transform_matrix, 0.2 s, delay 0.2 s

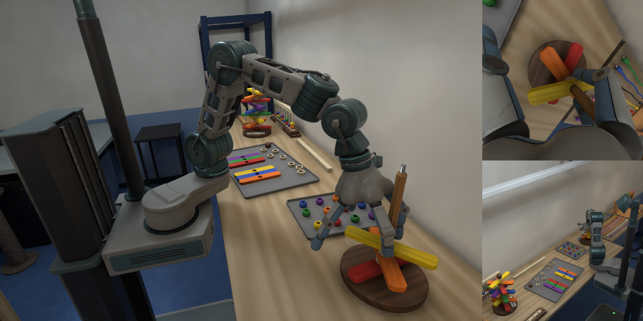R 509 -270 102, 20 -28 -94, -20 -95 24, 152, tips 0 -126 136, 41 0 161, 0 44 160, -125 0 136. Base. Camera 177 -643 498, 14 90 -42, 98 -19 -8
matrix: 0.959 -0.204 0.198 0.509 -0.143 -0.949 -0.282 -0.270 0.245 0.243 -0.939 0.102; gripper: 0.152; thumb: 0.000 -0.126 0.136; index: 0.041 0.000 0.161; middle: 0.000 0.044 0.160; ring: -0.125 0.000 0.136
base: 0.000 0.000 0.000

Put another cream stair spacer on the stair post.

matrix: 0.962 -0.201 0.186 0.507 -0.147 -0.952 -0.269 -0.267 0.230 0.231 -0.945 0.104; gripper: 0.149; thumb: 0.000 -0.126 0.135; index: 0.042 0.000 0.157; middle: 0.000 0.041 0.157; ring: -0.126 0.000 0.136
base: 0.000 0.000 0.001
